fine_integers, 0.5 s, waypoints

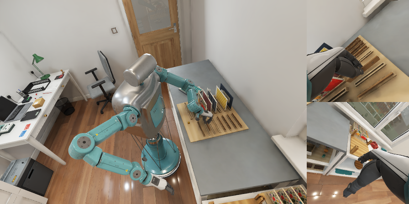R 323 -467 163, 0 0 -100, 100 0 0, 96, tips 15 -12 123, 21 106 124, 4 106 125. L 482 105 79, -1 -6 -100, -86 -51 4, 0, tips 15 -40 125, 21 -55 126, 4 -56 125. Base. Camera 549 -661 1076, -40 61 -68, 91 37 -20
32262,-46676,16291,-22204,-22221,-31,9600,1502,-1200,12308,2122,10562,12426,404,10632,12533,48206,10503,7910,26814,-15230,351,0,1459,-4049,12464,2102,-5468,12576,404,-5589,12548,0,0,0

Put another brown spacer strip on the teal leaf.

32255,-46671,16291,-22207,-22221,-22,9600,1500,-1198,12309,2123,10560,12426,403,10630,12534,49889,15731,19791,23343,-12283,2232,0,1568,-4985,12152,2045,-4764,12319,417,-5370,12396,7,-6,-4
